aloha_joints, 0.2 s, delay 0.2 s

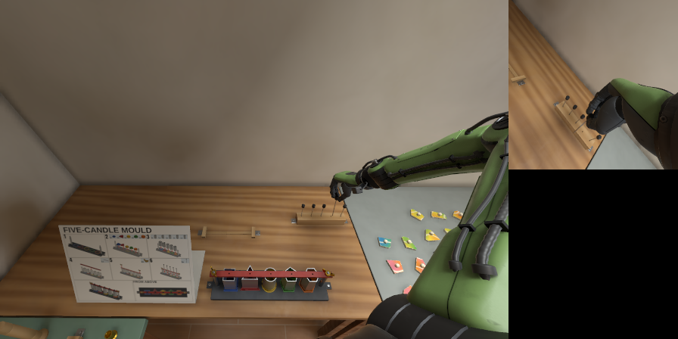R joints -56 113 90 0 114, 460 -494 1036, -5 1 -100, 100 -2 -5, 5, tips 15 37 124, 24 58 126, 6 57 124, -10 37 59. Torso joints 872. Base. Camera 127 -31 1631, 67 -27 -69, -37 -93 0
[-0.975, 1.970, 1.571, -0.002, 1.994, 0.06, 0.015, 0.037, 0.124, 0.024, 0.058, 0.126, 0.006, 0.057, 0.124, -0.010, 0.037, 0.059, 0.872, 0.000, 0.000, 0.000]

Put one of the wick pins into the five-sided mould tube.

[-0.958, 1.895, 1.836, -0.101, 1.735, 0.00, 0.017, 0.045, 0.121, 0.022, 0.050, 0.122, 0.006, 0.054, 0.122, -0.010, 0.037, 0.059, 0.872, 0.000, 0.000, 0.000]
